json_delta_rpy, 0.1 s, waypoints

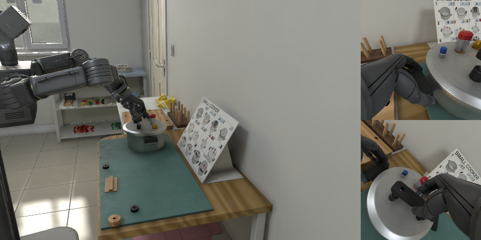R 560 -62 174, 0 0 -100, 99 -11 0, 21, tips 13 22 104, 21 55 105, 5 56 105, -8 35 47, -18 35 43. L 615 59 92, -10 -64 -77, -99 16 0, 60, tips 13 -3 104, 18 -76 105, 3 -76 105, -11 -76 102, -23 -77 91. Base. Camera 184 -1386 624, 40 86 -33, 91 -42 0

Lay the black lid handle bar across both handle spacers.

{"right": {"position": {"x": 0.3, "y": 0.5, "z": -12.6}, "rotation": {"roll": 0.1, "pitch": -0.2, "yaw": 0.4}, "grip": 0.08, "thumb": {"thumb_x": 3.0, "thumb_y": 19.0, "thumb_z": -6.0}, "index": {"index_x": -2.0, "index_y": -10.0, "index_z": -3.0}, "middle": {"middle_x": -0.5, "middle_y": -8.9, "middle_z": -3.2}, "ring": {"ring_x": -0.1, "ring_y": 0.2, "ring_z": -0.3}, "little": {"little_x": 0.0, "little_y": 1.0, "little_z": 0.0}}, "left": {"position": {"x": -0.3, "y": -0.3, "z": -0.1}, "rotation": {"roll": 0.0, "pitch": 0.0, "yaw": 0.1}, "grip": 0.57, "thumb": {"thumb_x": -0.1, "thumb_y": -5.8, "thumb_z": 0.1}, "index": {"index_x": -0.7, "index_y": 2.9, "index_z": 0.3}, "middle": {"middle_x": -0.1, "middle_y": 1.7, "middle_z": 0.1}, "ring": {"ring_x": 0.8, "ring_y": -0.4, "ring_z": -0.1}, "little": {"little_x": 0.1, "little_y": -0.1, "little_z": 0.3}}, "base": {"forward": 0.0, "left": 0.1, "turn_left": 0.0}}
